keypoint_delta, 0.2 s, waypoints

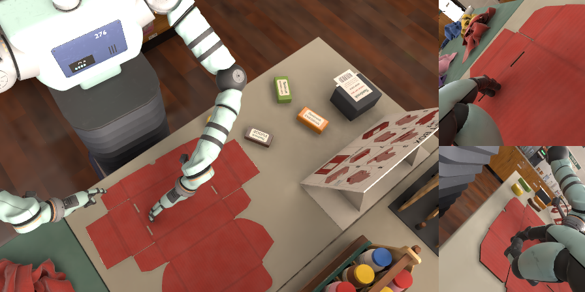R -374 1080 335, 18 98 10, 84 -21 50, 0, tips 28 66 79, 24 92 102, 5 33 54. L -139 1126 343, -2 100 -2, 81 3 58, 81, tips 13 32 88, 18 -110 90, 4 -111 91. Base. Camera 1123, 1 90 44, 100 -1 0

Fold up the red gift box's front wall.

R503485533499501498502501493t500500500m500500500 L499513499503497504503501504t499493505i500500500m499515507 B500500500
